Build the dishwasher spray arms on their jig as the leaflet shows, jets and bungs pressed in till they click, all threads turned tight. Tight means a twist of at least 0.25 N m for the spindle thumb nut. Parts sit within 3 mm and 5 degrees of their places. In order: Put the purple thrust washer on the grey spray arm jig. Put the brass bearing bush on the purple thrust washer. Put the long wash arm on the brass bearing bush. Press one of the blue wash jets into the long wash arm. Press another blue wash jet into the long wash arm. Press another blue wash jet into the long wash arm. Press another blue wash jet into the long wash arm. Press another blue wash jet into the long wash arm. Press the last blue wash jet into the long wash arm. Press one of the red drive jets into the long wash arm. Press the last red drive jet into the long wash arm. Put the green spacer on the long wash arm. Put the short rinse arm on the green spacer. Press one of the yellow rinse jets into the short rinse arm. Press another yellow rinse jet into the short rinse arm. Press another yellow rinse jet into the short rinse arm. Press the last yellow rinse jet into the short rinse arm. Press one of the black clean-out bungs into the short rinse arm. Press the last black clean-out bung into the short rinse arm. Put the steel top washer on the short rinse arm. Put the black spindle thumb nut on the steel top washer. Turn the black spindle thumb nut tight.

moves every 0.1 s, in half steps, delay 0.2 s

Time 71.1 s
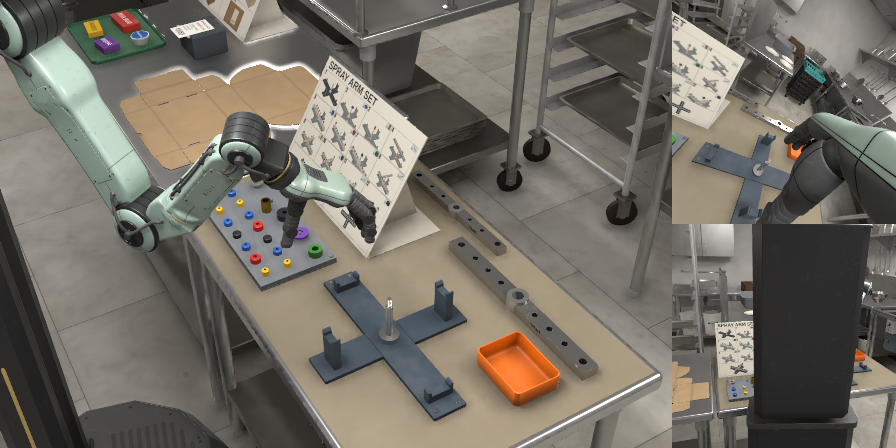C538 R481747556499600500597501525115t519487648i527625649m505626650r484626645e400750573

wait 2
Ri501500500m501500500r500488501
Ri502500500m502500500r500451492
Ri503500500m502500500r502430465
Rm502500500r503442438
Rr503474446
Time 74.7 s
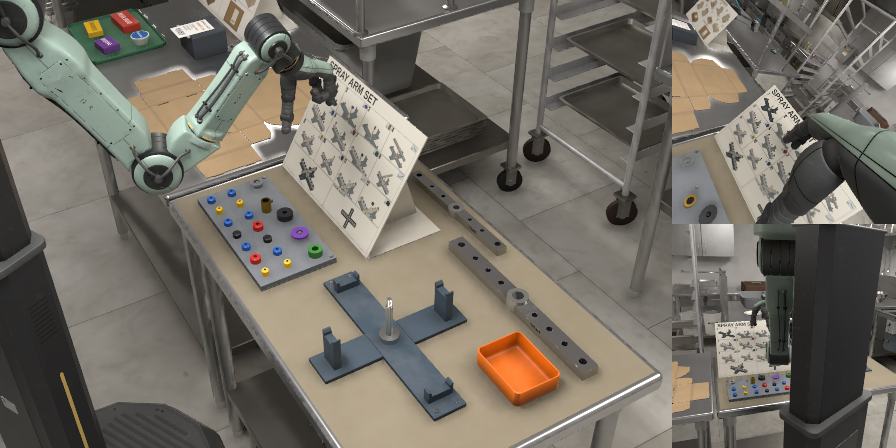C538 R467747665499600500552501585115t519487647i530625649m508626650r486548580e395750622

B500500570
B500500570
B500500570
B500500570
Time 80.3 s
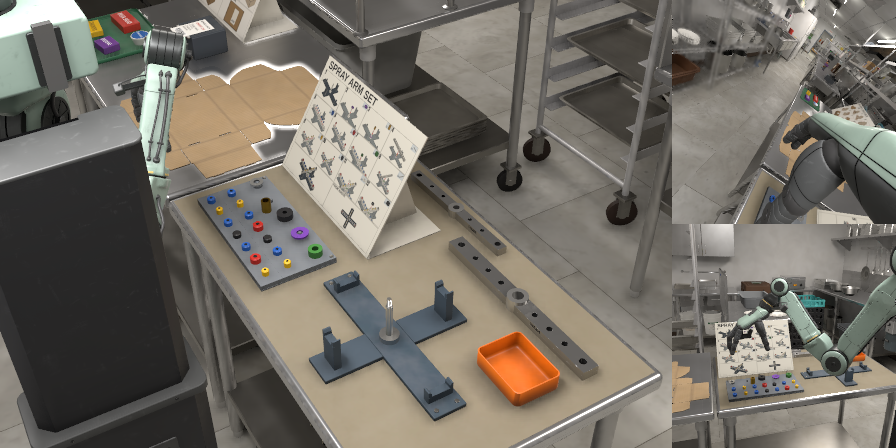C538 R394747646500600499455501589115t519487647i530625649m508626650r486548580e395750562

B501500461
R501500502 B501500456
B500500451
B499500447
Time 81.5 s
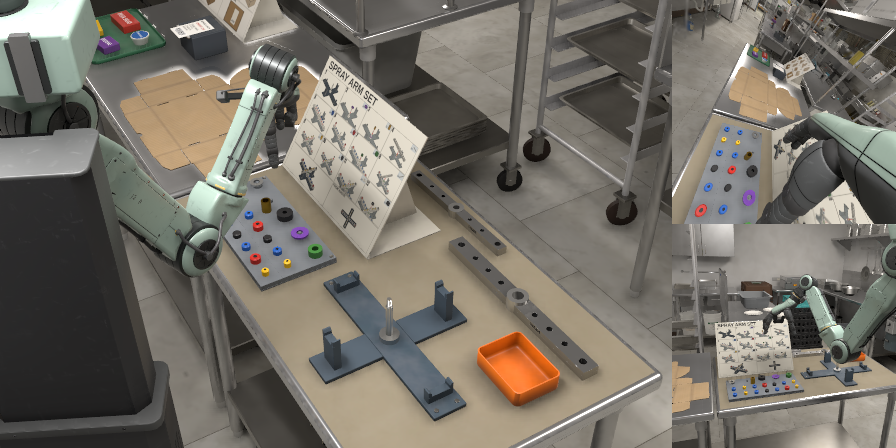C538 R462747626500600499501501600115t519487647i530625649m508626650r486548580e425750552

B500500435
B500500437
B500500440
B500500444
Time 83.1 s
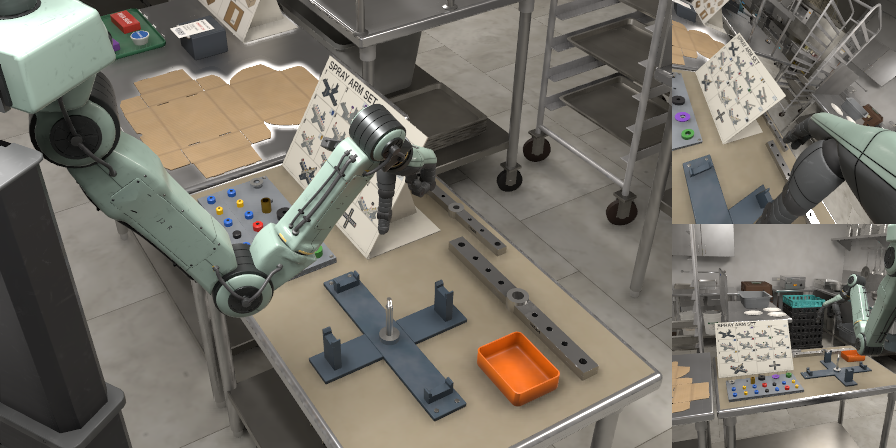C538 R516747574499600500550500586115t519487647i530625649m508626650r486548580e446750529

R488510512t500504501i500493501m500496500
R479520525t500507501i500490501m500492500
R469528537t500509501i500490500m500490500
R460536546t500511500i500490499m500489500
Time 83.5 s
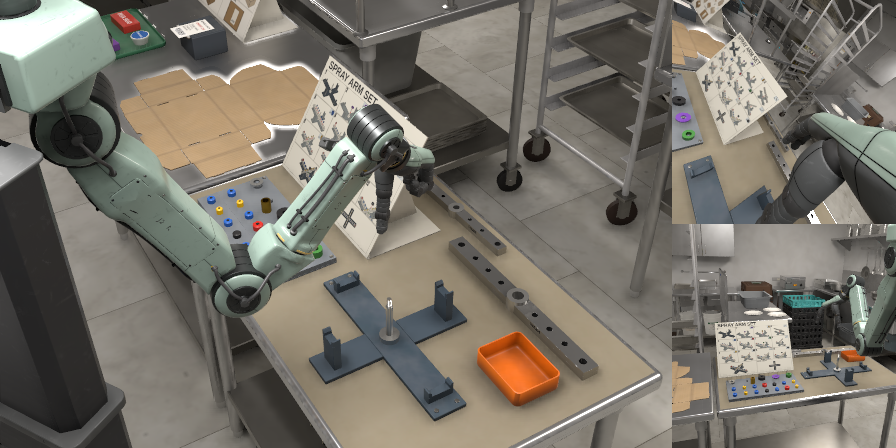C538 R513750577499600500550501586109t520491648i530617650m508621650r486548580e443751530

R456538552t500511500i500490500m500489500
R453540555t500511500i500490500m500489500
R454540553t500510500i500490500m500490500
R454540553t500511500i500490500m500490500
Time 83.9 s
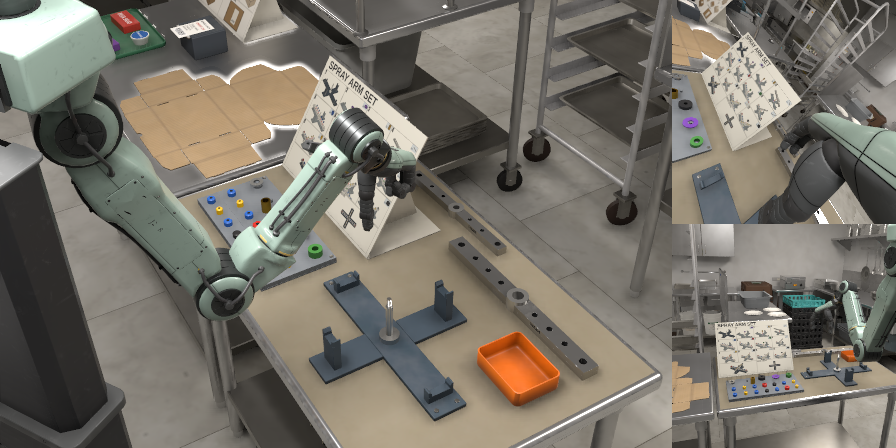C538 R505757587499600499550501586085t520503649i530606650m508609650r486548580e433755531

R454538553t500510500i500489500m500489500
R454538553t500510500i500490500m500489500
R452540553t500510500i500495500m500494500
R453538555502500499500t500502500i500497500m500495500
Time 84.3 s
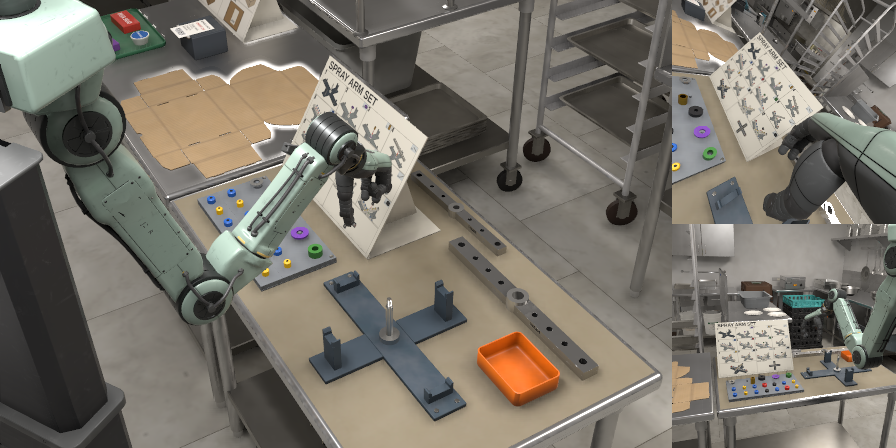C538 R495766598499600499550501586058t520516649i530592650m508595650r486548580e424757532

R455538554t500502500m500496500
R455540554t500501500i500498500m500499500r500500499
R454542553t500512498i500494499m500495499r500500497
R454540553t500502500i501500500m500499500r500500499
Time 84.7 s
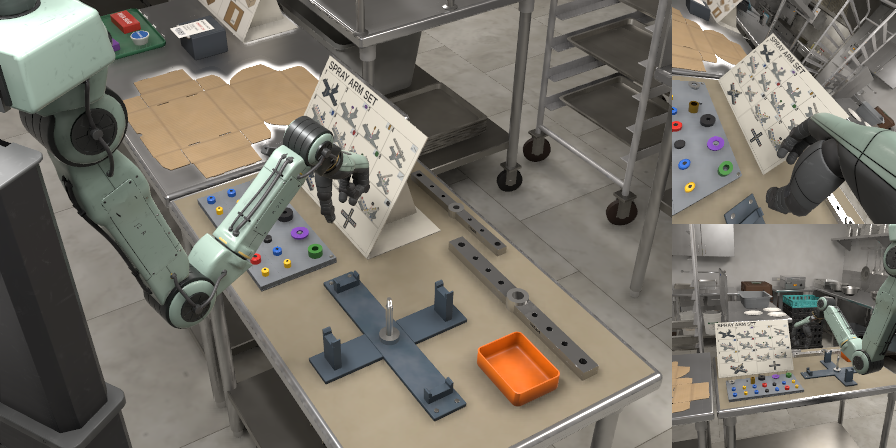C538 R484774610500600499551501586047t520522649i530588650m508588650r486548580e417759532

R456542552r500500501
R457546549i500503500
R458548546t500499500
R462548542
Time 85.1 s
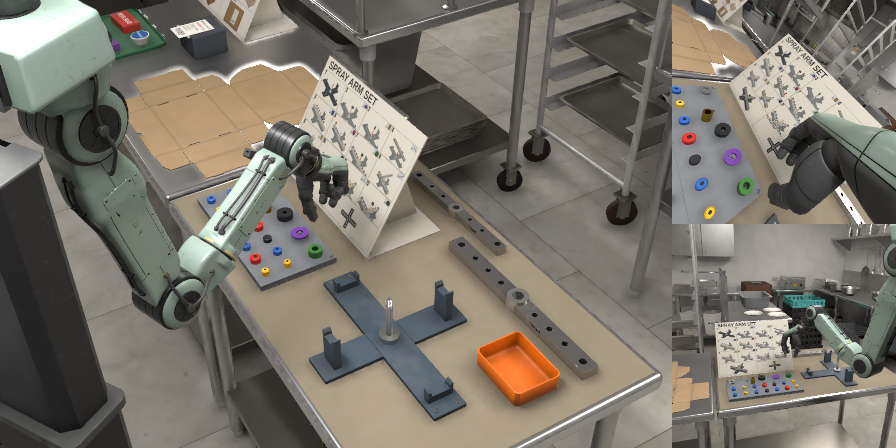C538 R474784622500600499551501586042t520525649i531587650m508587650r487548579e413759532

R470546536
R479542525
R484534518
R490524511
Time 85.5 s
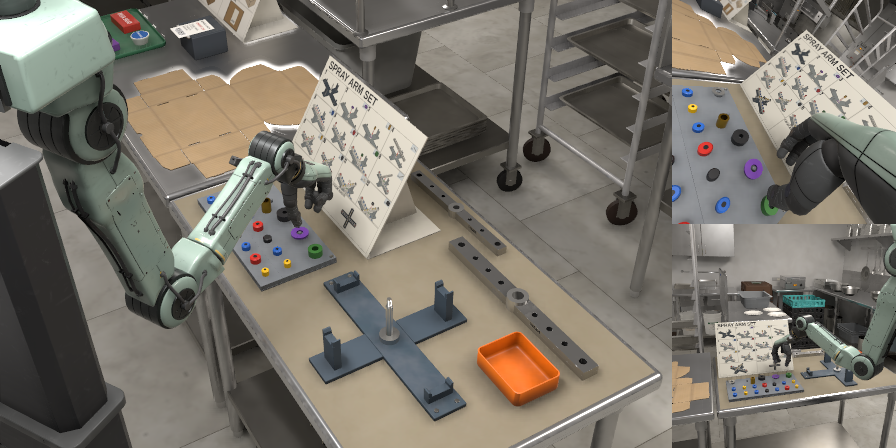C538 R466795631500600499550501586043t520525649i530587650m508587650r486548580e410759533

R494514507
hold
hold
hold
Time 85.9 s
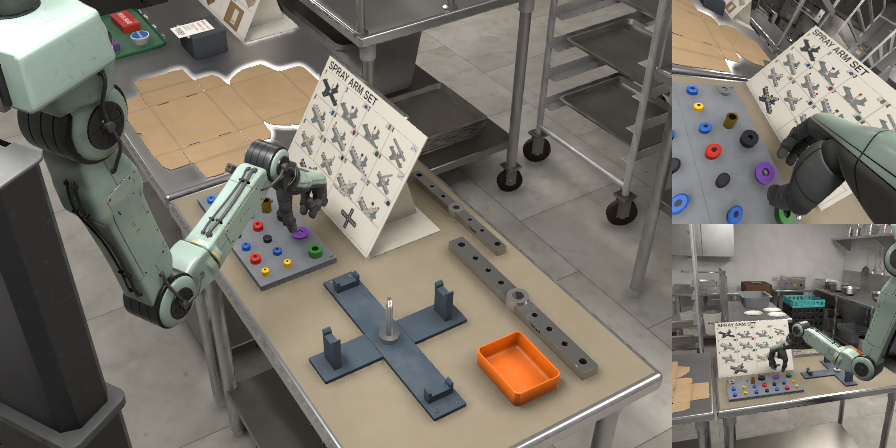C538 R464799633500600500550501586043t520525649i530587650m508587650r486548580e410760533

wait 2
R498506505
R494512511
R493516514
R494518511
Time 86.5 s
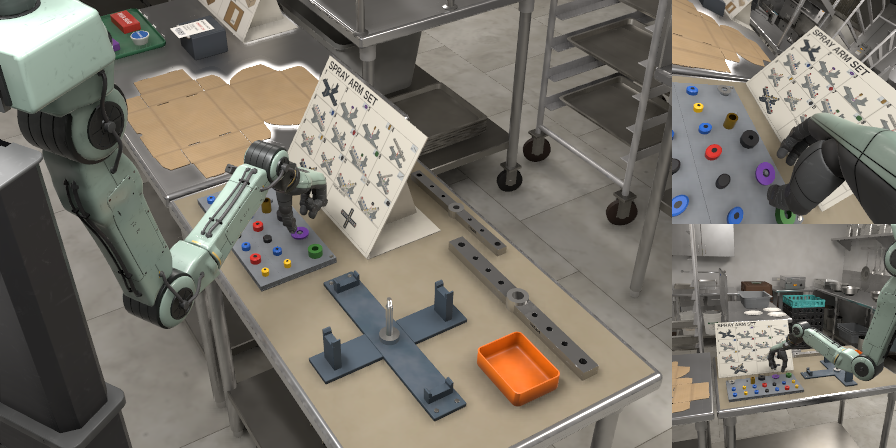C538 R464800634500600500551500586043t520525649i530587650m508587650r486548580e410759533

R498522505
R500528500
R500528500
R500524500t500502500i500499500m500498500
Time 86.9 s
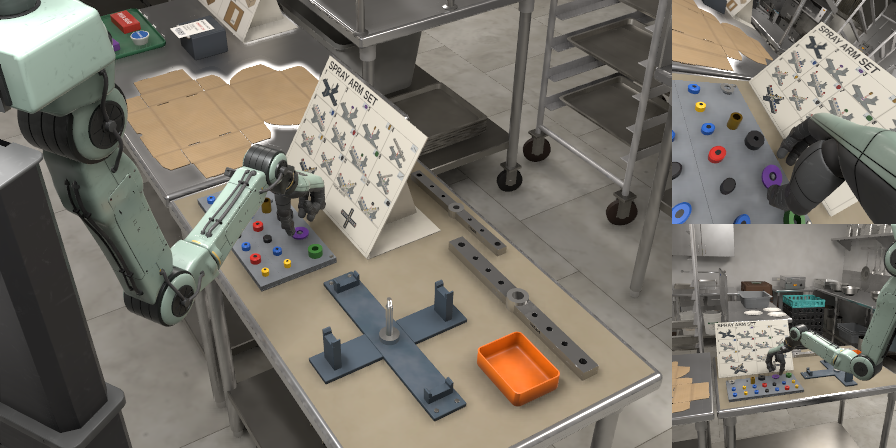C538 R463805636500600500551500586043t520525649i530587650m508587650r486548580e410759534

R500518500t500505500i500496500m500495500
R500512500
R500506500t500504500i500496500m500495500
Rt499500500i500496500m500495500
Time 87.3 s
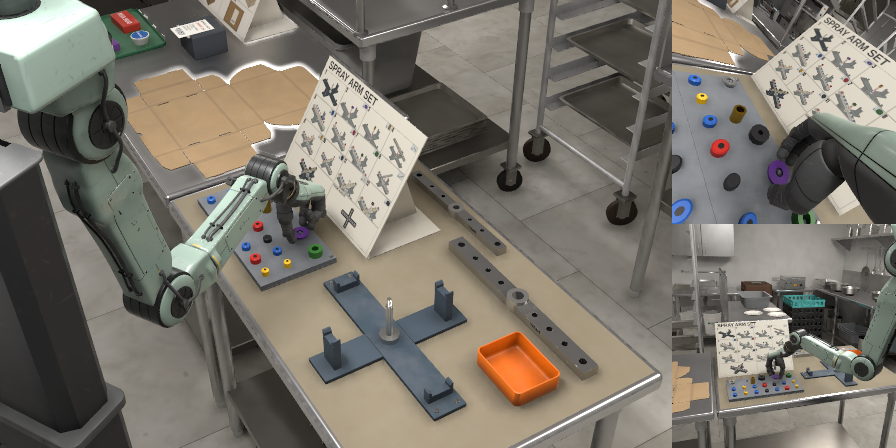C538 R463810636500600500551500586036t520529649i530584650m508583650r486548580e409760533

Rt500499500i500496500m501500500
Rt500501500i500501500m500499500
Rt501509499i500499500m500497499r500500498
Rt501514497i500497499m500494498r500500496
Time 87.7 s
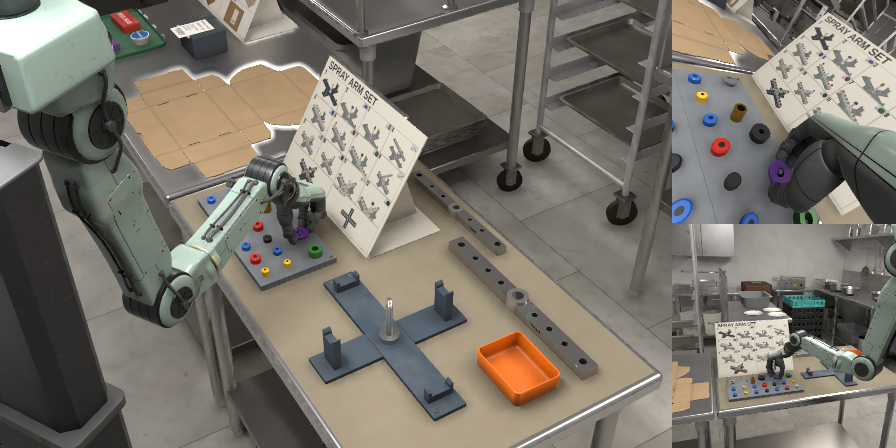C538 R463810636500600500551500586034t519528649i531581650m508581650r486548580e409760533

Rt501508498i500497499m500496498
Rt500508498i499497499m500495498r500500496
R500498500t500510498i499496499m499494498r500500497
R500488500r500500497
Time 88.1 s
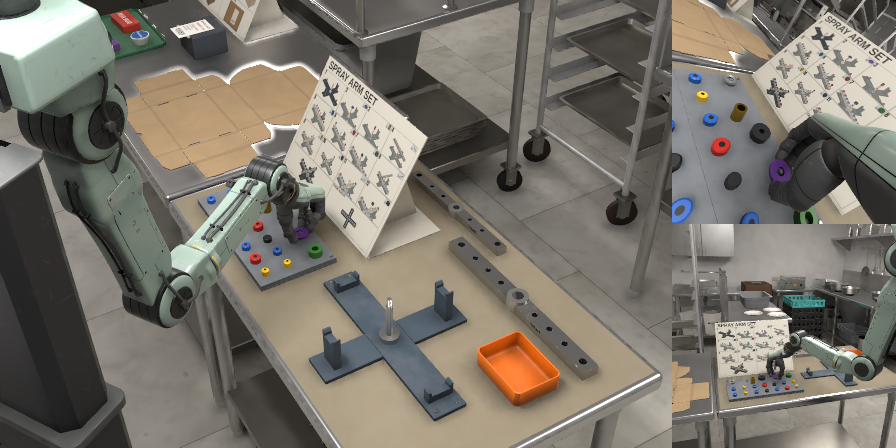C538 R463810636500600500551500586032t520531648i531582650m508581650r487548576e409760533

R503474496i500495499m500494498r500501497
R508452485r500501497
R518436467
R530434446500502500500t500511497m500493498r500501497
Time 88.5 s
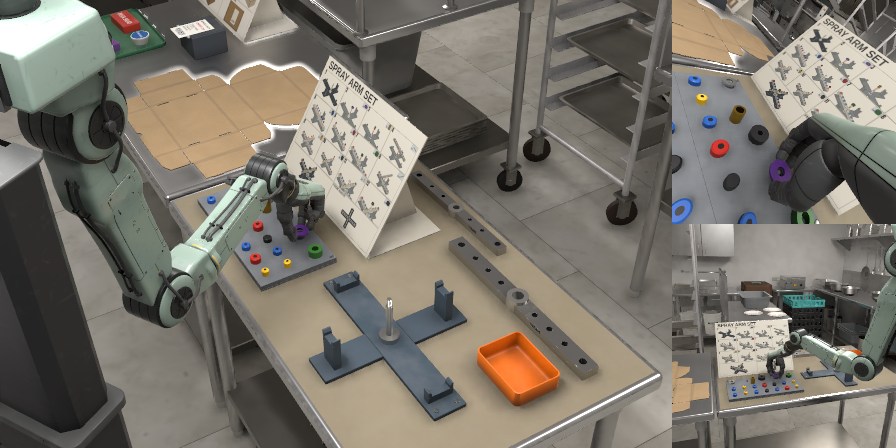C538 R464806635500600500551500586031t520531648i531581649m508581650r486549572e409760533

R541440428t501513497i499495499m499492498r500501497
R547448416t501515497i499494499
R550458413t501515496m500491497r500502498
R550468410m500491497
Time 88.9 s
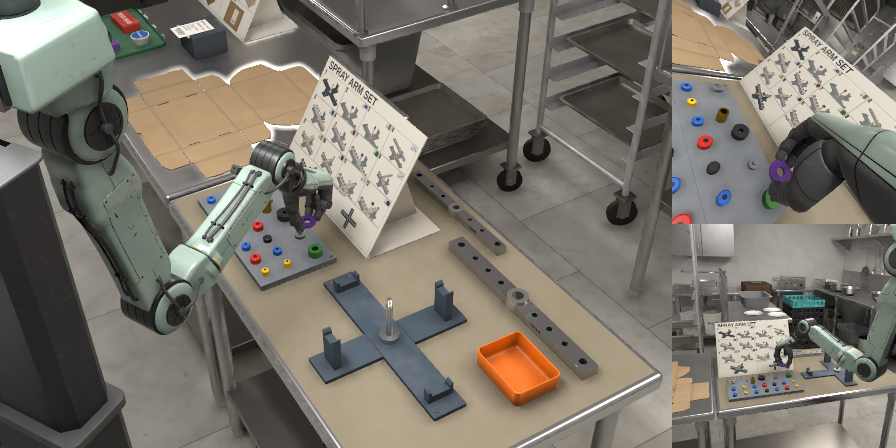C538 R471792622500600501551499586031t520531648i531581649m508581650r486550568e409760528

R552472409i499493498
R553476406
R552482405
R554488404
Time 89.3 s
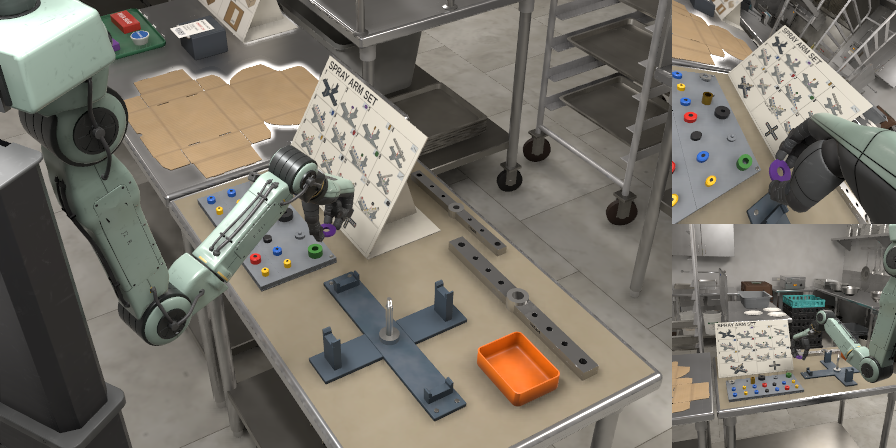C538 R482785603500600501551499586031t520531648i531581650m508581650r486552567e409761523

R554492404
R555494406
R555498406
R550504410
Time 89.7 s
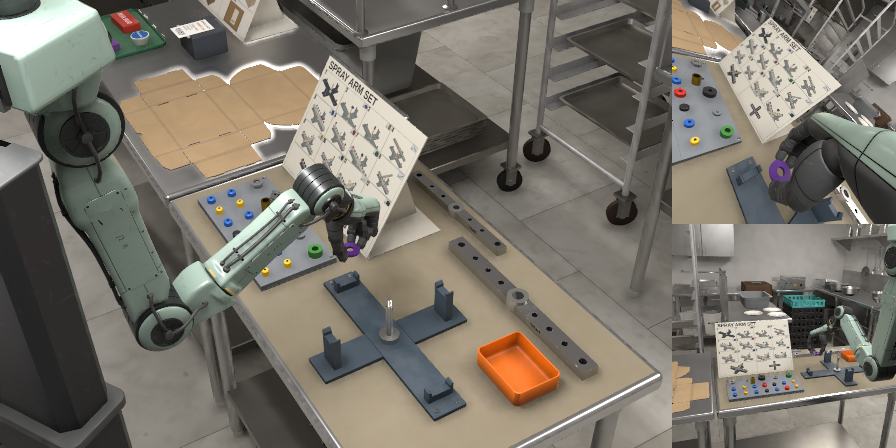C538 R494782582500600501551499586031t520531648i531580649m508581650r486552567e412761521

R546508419
R537510434
R529510449497500499500
R520508466
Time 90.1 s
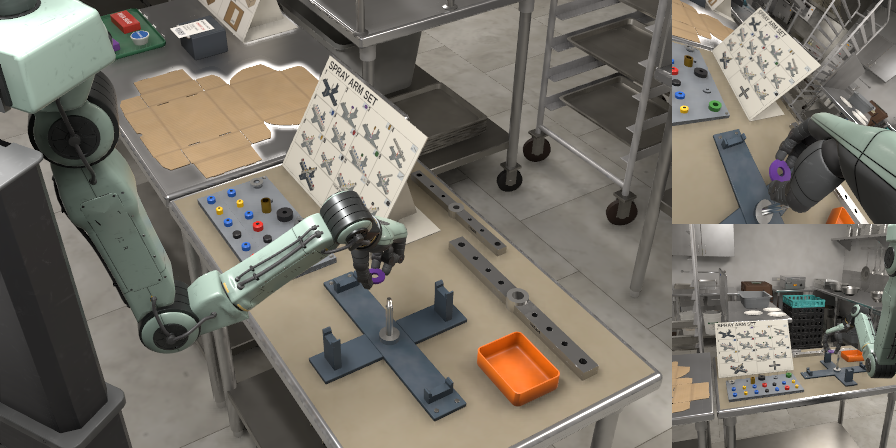C538 R505783563500600501551499586031t520531648i531580649m508581650r486552567e417760519

R511508481t500513497i499495499m500493497
Rt499510498i499497499m500494498
R501500497
hold
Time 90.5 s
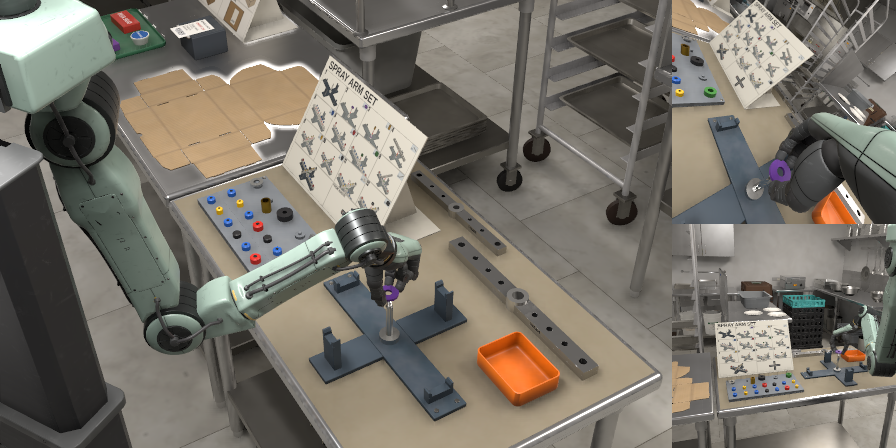C538 R509785557500600500551500586031t520531648i531581649m508581650r486552567e419760518

hold
hold
R499506503
R499514503
R501524502
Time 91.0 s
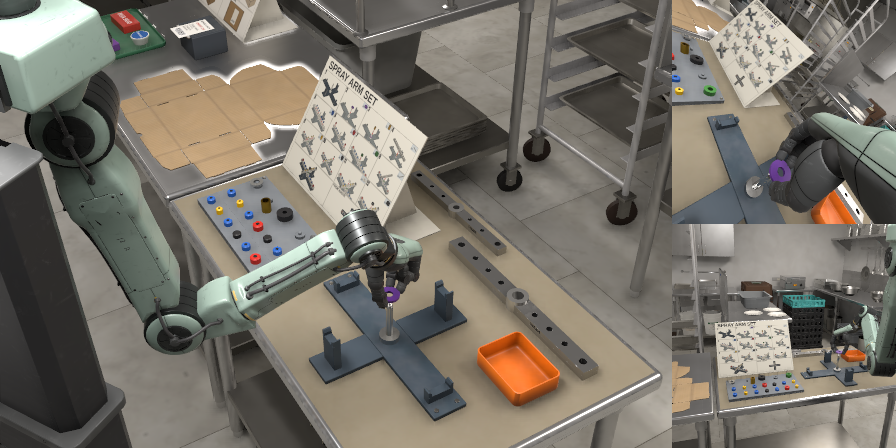C538 R509785557500600500551500586031t520531648i530581649m508581650r486552567e419760518

R500530500
R500526500
R500518500
R500512500
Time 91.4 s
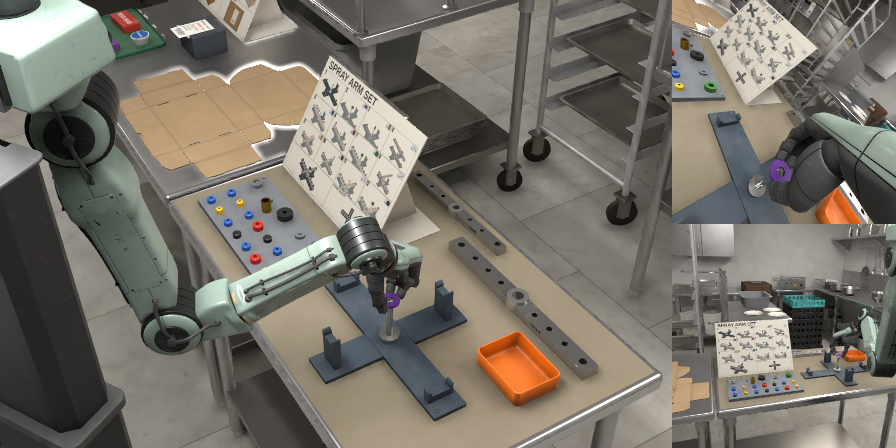C538 R509791557500600500551500586031t519531648i530581649m508581650r486552567e417760518

R500508500
R500506500
hold
hold
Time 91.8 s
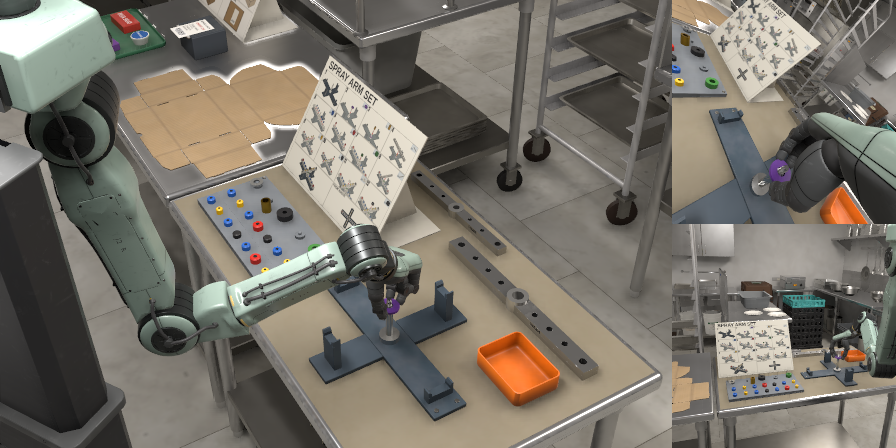C538 R509793557500600500551500586031t520531648i530581649m508581650r486552567e416760518

hold
hold
R500504500t501509499i500497500
R500510500t501507499i500498500m500495498
R500518500
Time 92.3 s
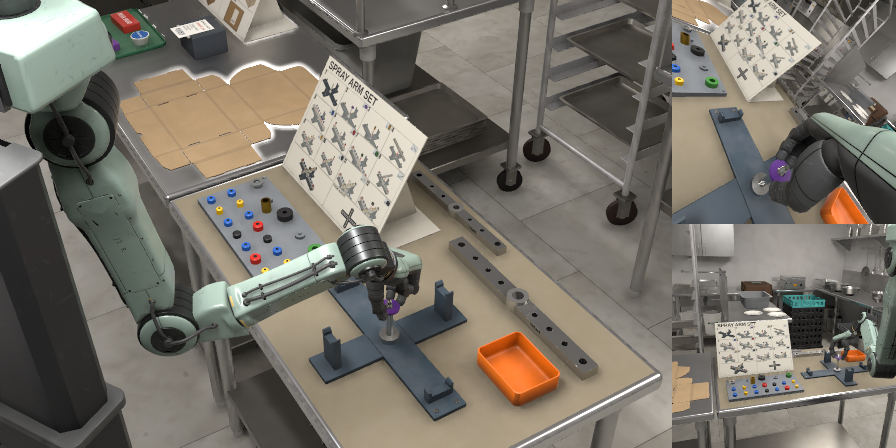C538 R509793557500600500551500586032t520531648i530581649m508581650r486552567e416760518

R500526500t500506499m500496499
R500536500t499506499i500498500r500499501
R500544500i500499500
R500542500t499505499r500499502
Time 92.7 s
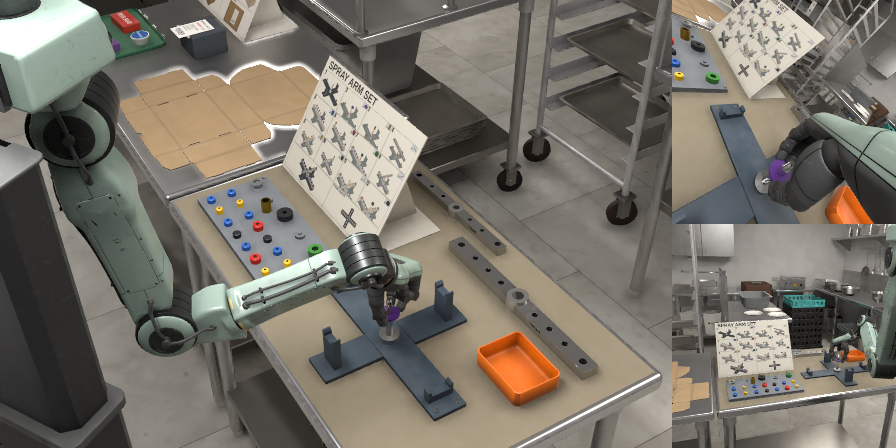C538 R509799557500600500551500586032t520530649i531581650m508581650r486552567e415760518

R500538500
R499530498t500505499
R500524500r500500501
R500516500
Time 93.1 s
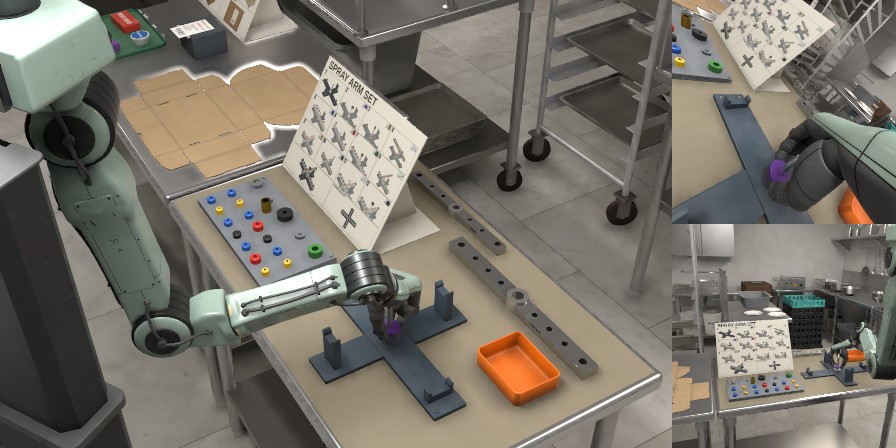C538 R509808557500600500551500586032t520530649i531582650m508581650r486551569e413761517

R500510500
hold
hold
R499500498t500504499m500497499
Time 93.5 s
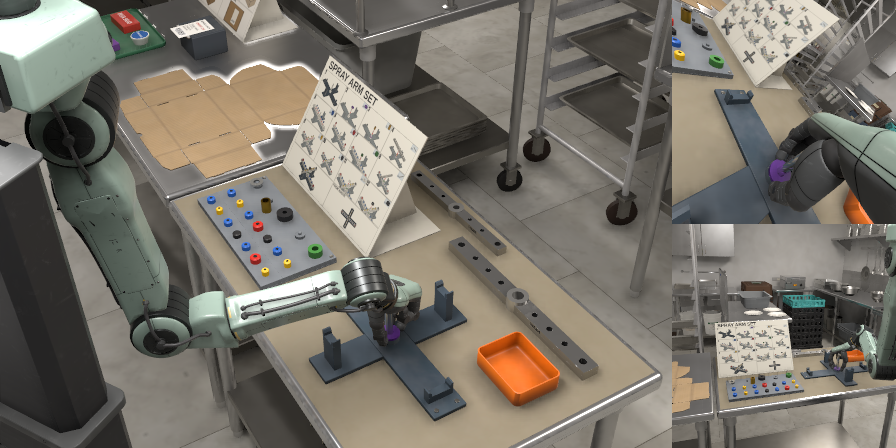C538 R509810557500600500551500586032t520530649i531582650m508581650r486551570e413761517

R500498500t500501500i500499500m500499500
R500498500t500499500i500501500m500501500
R500496500
R500488500t500499500i500501500m500501500
R498476501t500499500i500501500m500501500
R499452503t500497500i500503500m500503500
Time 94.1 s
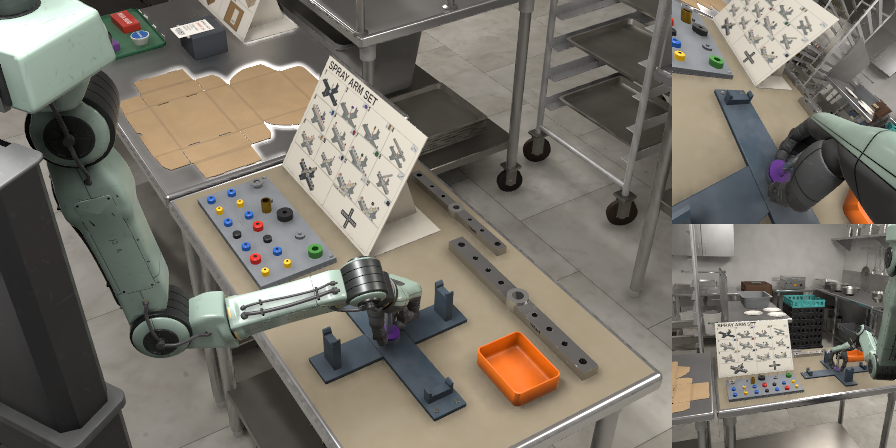C538 R509809557500600500551500586035t520529649i531583650m508583650r486551570e413761517

R494434510t499503500i500498500m500497499r500497510
R476442538i500498500m500497499
R459460568t500508499i499496500m500495499r500499505
R449474584t500502500i500498500m500499500r500500502
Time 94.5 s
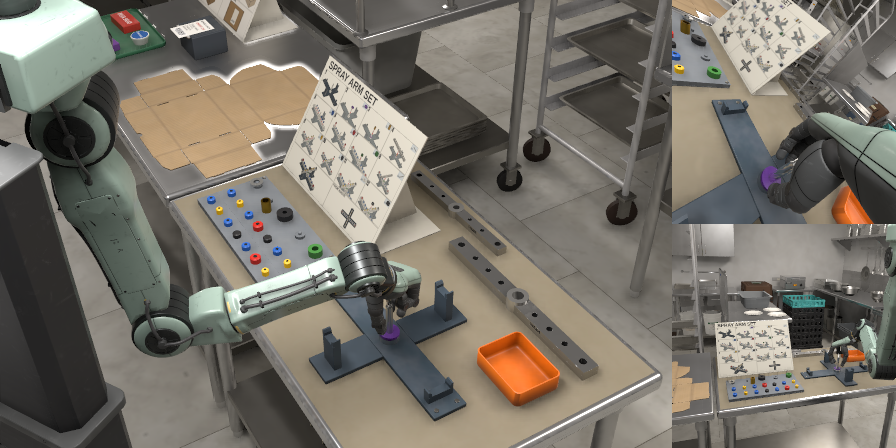C538 R508798559501600500551499586035t519529649i531583650m508582650r487549575e413761518

R444482588t500503500i500498500m500499500
R444486588t500499500
R445488585
R445492585
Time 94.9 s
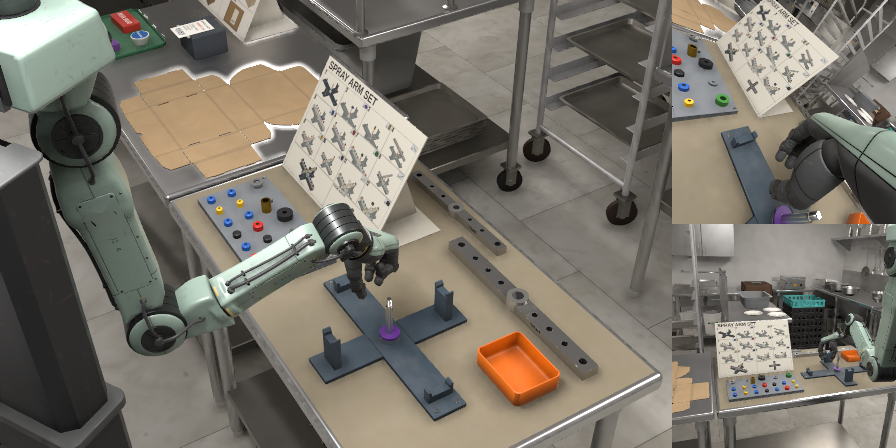C538 R496793577501600499551500586028t520533649i531580650m508580649r487548579e408761519

R446492587m500501500
R447494589
R447496589
R444496588
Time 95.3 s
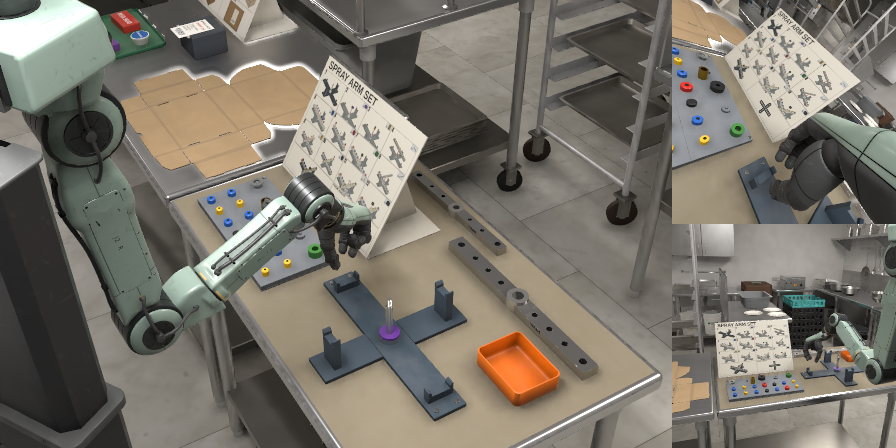C538 R484791596500600499551501586029t519532648i531580650m508580649r487548579e407761521

R443498586
R446498587
R446500587
R444502588
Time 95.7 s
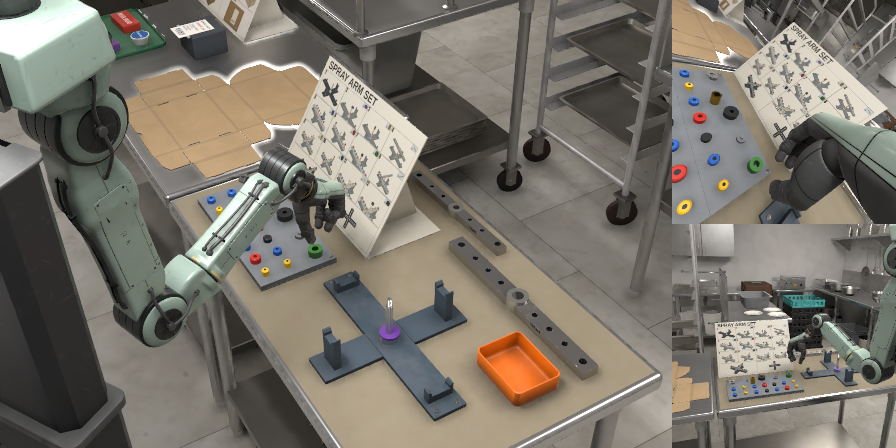C538 R470790618501600499551501586029t519532648i531580650m508581649r487548579e408761527

R446504587
R446504587
R445508585
R451512578
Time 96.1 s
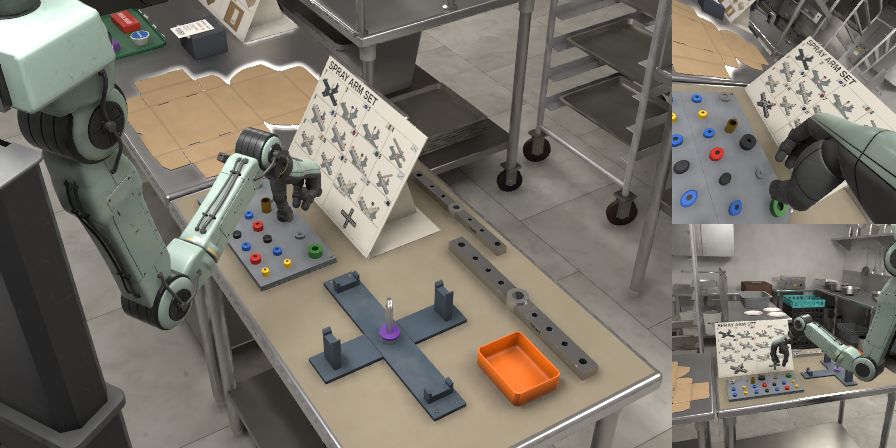C538 R458791638501600499551501586029t519532648i531580650m508581649r487548579e409759536

R458514571
R465514556
R473514541
R484512527
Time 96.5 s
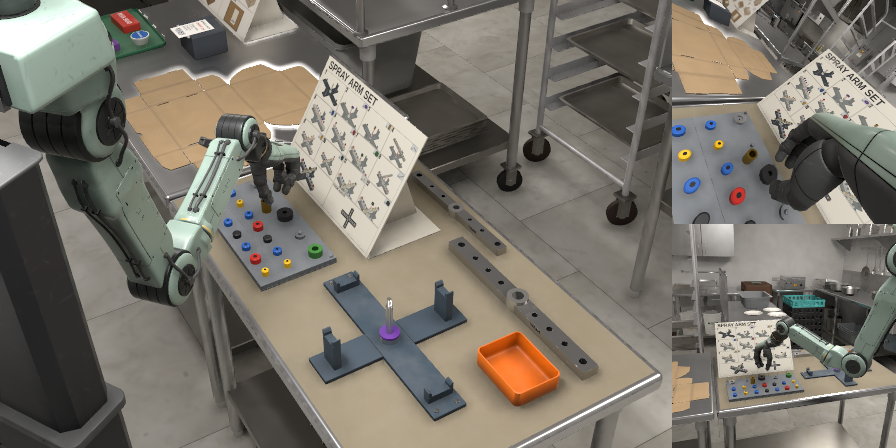C538 R448793652501600499551501586029t519532648i531580650m508581649r487548579e409756546

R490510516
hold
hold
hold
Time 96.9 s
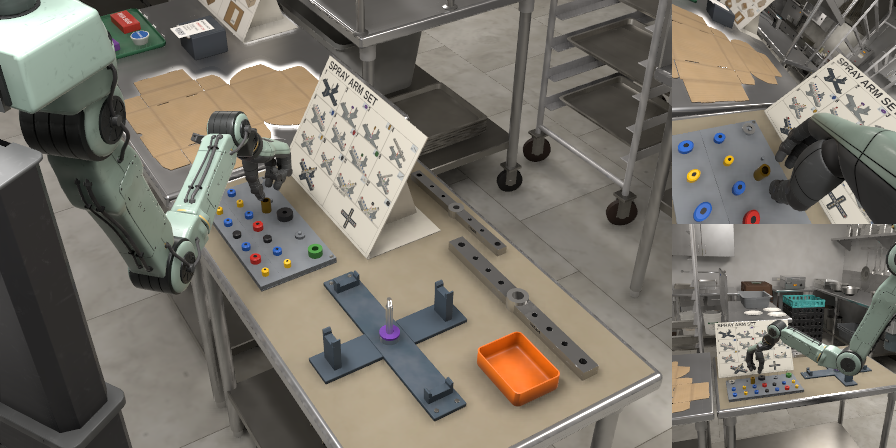C538 R445796657500600499551500586029t519532648i531580650m508581649r487548579e409756549

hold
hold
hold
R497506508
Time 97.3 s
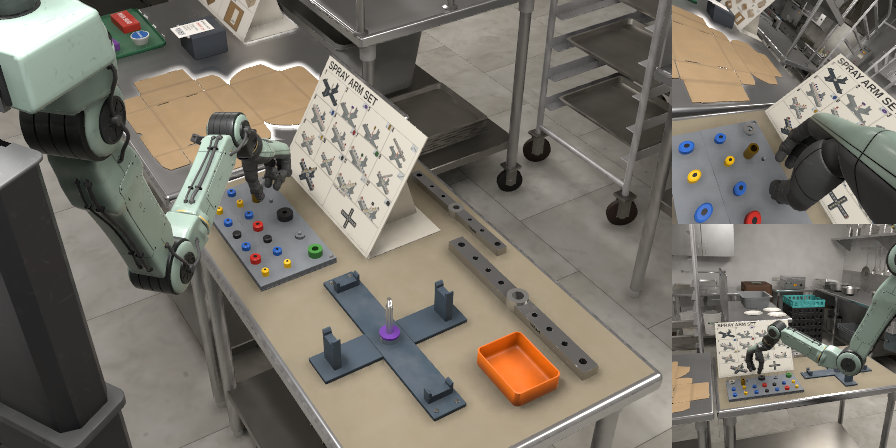C538 R445796657500600500551500586029t519532648i531580650m508581649r487548579e409756548

R492512515501500502500
R491514513
R494518510
R496524506
